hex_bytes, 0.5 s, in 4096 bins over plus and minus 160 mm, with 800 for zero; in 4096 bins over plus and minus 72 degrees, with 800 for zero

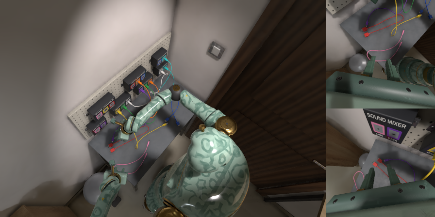R -153 1104 377, -49 87 3, 5 0 100, 35. L -120 1111 177, 6 87 49, 99 -1 -11, 30. Base. Camera 2103, 10 89 45, 99 -11 0

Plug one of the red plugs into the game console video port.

8D55D0D209A1802530AF1800800800800800800BA2800800800
